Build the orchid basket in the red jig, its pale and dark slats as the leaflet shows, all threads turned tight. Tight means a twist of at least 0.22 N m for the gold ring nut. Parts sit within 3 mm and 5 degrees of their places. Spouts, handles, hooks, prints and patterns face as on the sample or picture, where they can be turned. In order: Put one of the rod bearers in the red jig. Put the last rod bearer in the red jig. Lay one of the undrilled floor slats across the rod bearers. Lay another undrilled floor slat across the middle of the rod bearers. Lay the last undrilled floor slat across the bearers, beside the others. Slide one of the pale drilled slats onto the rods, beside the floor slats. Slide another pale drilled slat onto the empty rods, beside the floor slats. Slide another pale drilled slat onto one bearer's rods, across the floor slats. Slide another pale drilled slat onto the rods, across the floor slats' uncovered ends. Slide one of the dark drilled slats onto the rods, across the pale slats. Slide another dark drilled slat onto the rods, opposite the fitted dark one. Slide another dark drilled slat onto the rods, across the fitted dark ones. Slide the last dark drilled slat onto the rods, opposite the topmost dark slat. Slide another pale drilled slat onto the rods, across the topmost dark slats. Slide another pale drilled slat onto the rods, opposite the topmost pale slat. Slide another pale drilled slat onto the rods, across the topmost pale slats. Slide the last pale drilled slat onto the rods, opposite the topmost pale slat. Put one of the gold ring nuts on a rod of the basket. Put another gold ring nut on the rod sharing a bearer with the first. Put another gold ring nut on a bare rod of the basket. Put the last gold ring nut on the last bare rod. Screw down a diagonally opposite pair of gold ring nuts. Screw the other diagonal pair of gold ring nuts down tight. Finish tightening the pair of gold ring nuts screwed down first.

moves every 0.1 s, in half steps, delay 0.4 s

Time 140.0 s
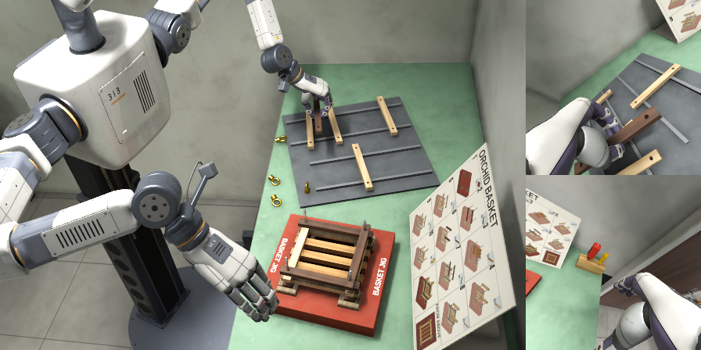C545 R469694377500600500587500450096t515488623i521606624m504606625r487607622l472604602e367659375 L511765576501600500400501505014t515469624i523440625m506440625r490460558l479460553e466654626

L474484353500512500500e511732416
L474488349500512500500m499511495r500498499l500499500e529698378
L472492345502512501500e537662353
L474496346502512501500e538624342
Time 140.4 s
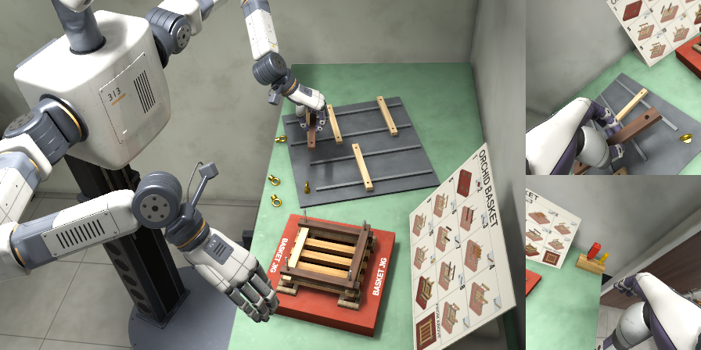C545 R470694377500600500587500450096t515488623i521606624m504606625r487607622l472604602e367659375 L506757549500600500401500512014t515469624i523440625m506440626r490459557l479459551e465678628

L473498348500512500500e533594339
L472498350498510499500e528570340
L471500351498510499500e519550343
L472500352500510500500e513532346
